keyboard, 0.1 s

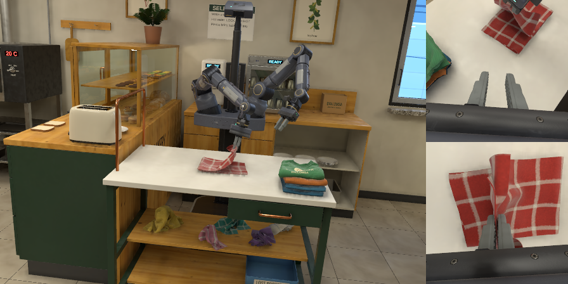R 153 558 1917, -22 96 -18, -97 -21 7, 3. L 388 452 2003, -55 77 -33, -52 0 85, 25. Base. Camera 1452, 2 27 96, 100 -6 0

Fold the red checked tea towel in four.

R> d4 f7 x3
